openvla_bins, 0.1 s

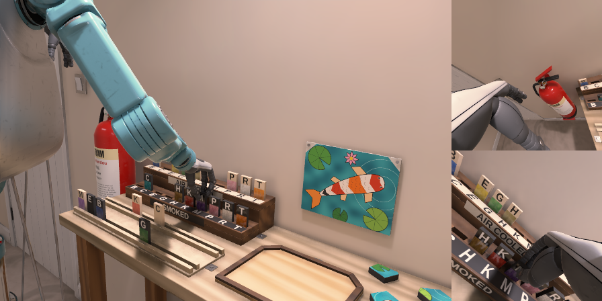R -72 128 1105, 7 92 37, 66 -32 67, 9, tips 15 34 124, 21 57 126, 4 58 125. L -502 -262 1126, -3 97 25, -9 25 -96, 96, tips 15 12 123, 21 -106 124, 4 -106 125. Base. Camera 489, 3 -97 -26

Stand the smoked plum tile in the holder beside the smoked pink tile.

126 113 121 128 128 127 53 128 127 128 128 130 128 128 129 128 128 128 128 128 128 128 255 128 128 128 128 128 128 128 128 128 128 128 128
